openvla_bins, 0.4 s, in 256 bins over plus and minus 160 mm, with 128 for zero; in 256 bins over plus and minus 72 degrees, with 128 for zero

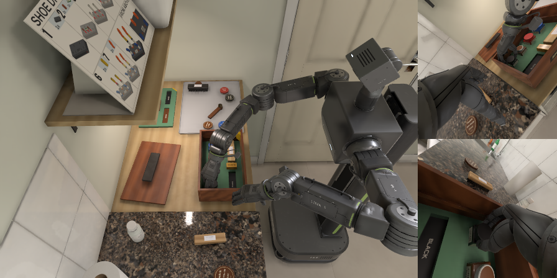R 17 188 1174, 1 67 74, -47 66 -59, 34, tips 12 16 104, 20 62 105, 5 62 105, -8 34 54, -18 33 49. L 142 213 976, 4 63 78, 96 18 -19, 81, tips 13 10 103, 18 -89 104, 3 -90 105, -11 -90 102, -24 -88 86. Base. Camera 1088, -3 -63 -78

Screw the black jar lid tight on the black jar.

128 129 127 130 160 168 57 129 131 127 128 125 127 127 125 127 128 128 127 128 128 127 128 128 128 128 128 128 255 128 128 128 128 128 128 128 128 128 128 128 128 128 128 128 128 128 128
